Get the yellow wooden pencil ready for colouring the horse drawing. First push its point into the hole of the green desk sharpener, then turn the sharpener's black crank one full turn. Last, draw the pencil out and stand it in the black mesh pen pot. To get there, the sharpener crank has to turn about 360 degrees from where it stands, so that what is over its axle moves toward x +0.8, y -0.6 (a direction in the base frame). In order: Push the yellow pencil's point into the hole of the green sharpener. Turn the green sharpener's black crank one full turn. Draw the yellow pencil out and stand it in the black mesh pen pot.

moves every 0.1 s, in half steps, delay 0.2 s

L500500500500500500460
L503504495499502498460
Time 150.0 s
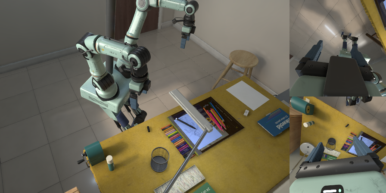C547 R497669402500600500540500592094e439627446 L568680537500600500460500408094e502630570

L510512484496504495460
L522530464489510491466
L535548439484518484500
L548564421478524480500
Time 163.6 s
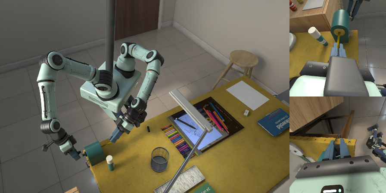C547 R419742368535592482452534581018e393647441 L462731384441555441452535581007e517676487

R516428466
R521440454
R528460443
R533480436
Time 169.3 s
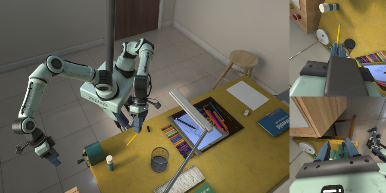C547 R404723353535592481452535581050e393651436 L497702381496582443552551569007e502659490

L545480488490520454500
L546486490491520452500
L548488491491520452500
L550492495491520452500
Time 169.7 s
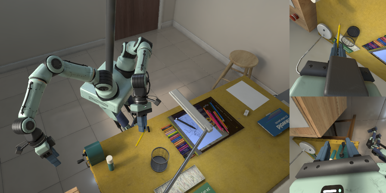C547 R404723353535592481452535581050e393651436 L503698379510578438570538560007e500657490

L552492493491520452500
L552492493491520452500
L549494493491520455500
L545492494491520458500
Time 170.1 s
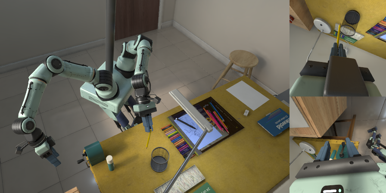C547 R404723353535592481452535581050e393651436 L511697378522571433584521550007e500654492

L537494495492516465500
L527496498495512475500
L516498497497506484500
L507498499
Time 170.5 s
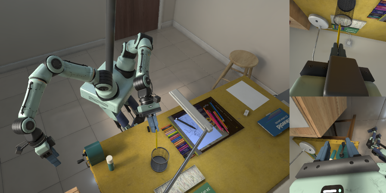C547 R404723353535592481452535581050e393651436 L518696377530562427591504541007e501652494

hold
hold
hold
hold
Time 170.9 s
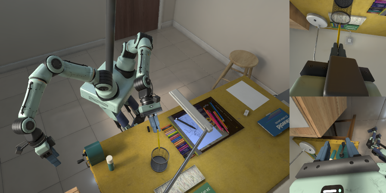C547 R404723353535592481452535581050e393651436 L519696377532559426592499539007e501652495

hold
hold
R501498502
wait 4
L502512496503500500500
L505526491505502503500
L509552482512502505500
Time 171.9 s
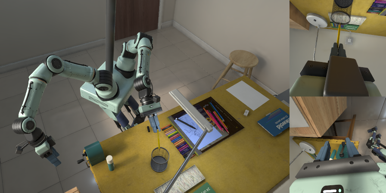C547 R404723353535592481452535581050e393651436 L519696377532559426592499539007e500652495

L511572475516504507500
L512588471519504507500
L513594468521504509500
L514592470521504509500
